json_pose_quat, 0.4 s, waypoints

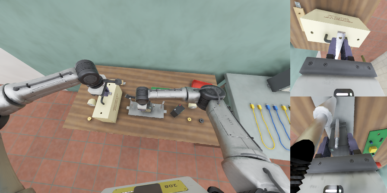R 436 -17 97, 0 0 -100, 98 -22 0, 47. L 482 188 259, 0 0 -100, -98 22 0, 17. Base. Head -7 66. Camera 219 -7 738, 41 -5 -91, -11 -99 0
{"right": {"position": [0.436, -0.017, 0.097], "rotation": [0.001, 0.781, 0.624, 0.001], "gripper": 0.047}, "left": {"position": [0.482, 0.188, 0.259], "rotation": [0.000, -0.625, 0.781, 0.001], "gripper": 0.017}, "base": [0.000, 0.000, 0.000], "head": [-0.115, 1.151]}

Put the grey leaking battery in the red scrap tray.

{"right": {"position": [0.437, -0.016, 0.185], "rotation": [0.002, 0.780, 0.625, 0.000], "gripper": 0.037}, "left": {"position": [0.482, 0.188, 0.260], "rotation": [-0.001, -0.625, 0.780, 0.002], "gripper": 0.000}, "head": [-0.119, 1.149]}
